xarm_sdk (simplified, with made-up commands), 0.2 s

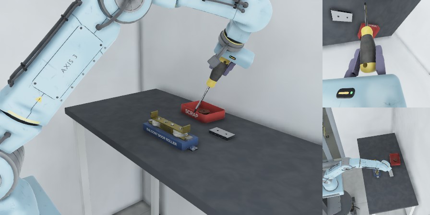R 655 -36 251, 14 62 -77, -61 67 43, 33. Base. Camera 9 -577 412, 60 73 -33, 77 -63 1
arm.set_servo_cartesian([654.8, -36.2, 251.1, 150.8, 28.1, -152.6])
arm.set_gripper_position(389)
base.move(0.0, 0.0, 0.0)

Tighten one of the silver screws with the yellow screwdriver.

arm.set_servo_cartesian([625.2, 4.8, 256.8, 162.6, 30.0, -131.8])
arm.set_gripper_position(0)
base.move(-0.2, 0.0, 0.0)
